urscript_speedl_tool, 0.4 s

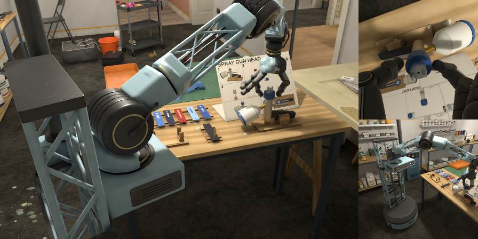R 388 648 1372, 0 100 0, -99 0 11, 55, tips 0 -41 176, 30 122 159, 0 38 178, -30 122 159. Base. Camera 1628, -2 49 87, 100 4 0

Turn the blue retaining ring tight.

speedl(in_tool([0.000, -0.001, 0.000, 0.00, 0.00, -0.02]), a=5)
rq_move(168)
set_thumb([0.000, 0.010, 0.000])
set_index([0.000, 0.000, 0.000])
set_middle([0.000, -0.008, 0.000])
set_ring([0.000, 0.000, 0.000])
set_base([0.000, 0.000, 0.000])
